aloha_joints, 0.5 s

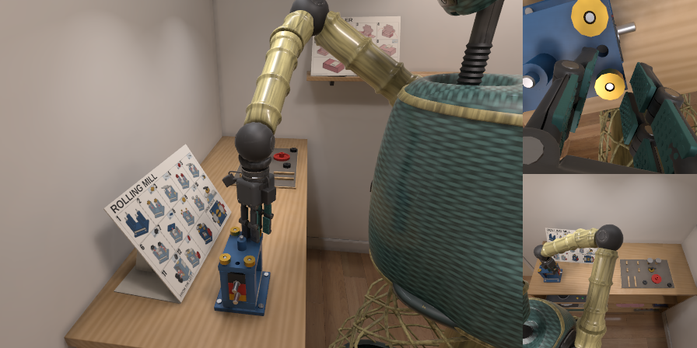R joints 127 -6 70 116 118 55 111, 407 265 168, 0 1 -100, -9 -100 -1, 33. Torso joints 657. Base. Camera 43 771 624, 51 -74 -44, -83 -56 -1
[2.219, -0.098, 1.216, 2.026, 2.065, 0.968, 1.937, 0.30, 0.657, 0.000, 0.000, 0.000]

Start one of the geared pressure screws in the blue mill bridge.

[2.236, -0.080, 1.243, 2.023, 2.094, 0.996, 1.925, 0.30, 0.657, 0.000, 0.000, 0.000]
